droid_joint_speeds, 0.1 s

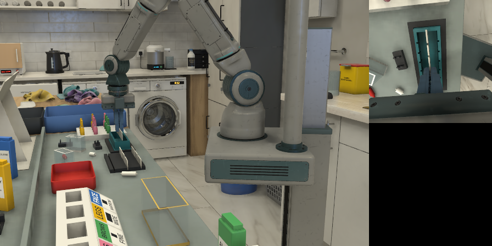R joints -16 28 -27 119 20 37 41, 491 -55 70, 1 -1 -100, -91 -41 -1, 2. Torso joints 537. Base. Camera 110 1258 381, 11 -97 -21, -99 -11 -1

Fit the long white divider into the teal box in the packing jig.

[0.01, 0.03, -0.01, -0.01, 0.03, -0.01, 0.04, 1.00, 0.000, 0.000, 0.000, 0.00]
